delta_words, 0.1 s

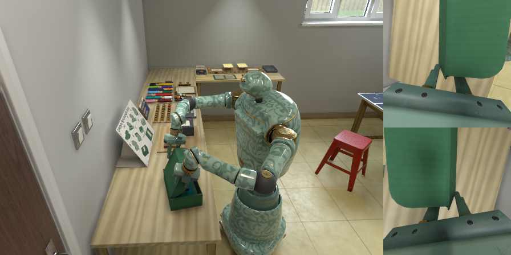R -104 828 1111, -15 93 -33, -85 -29 -45, 36. L -51 827 897, -29 93 23, 96 29 4, 35. Base. Camera 990, 0 50 86, 100 0 0

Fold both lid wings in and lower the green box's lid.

R right 15 down 16 away 3 tipnear 1 tipleft 3 close 1 L right 13 down 14 away 4 tipnear 1 tipleft 3 close 1 B500500500
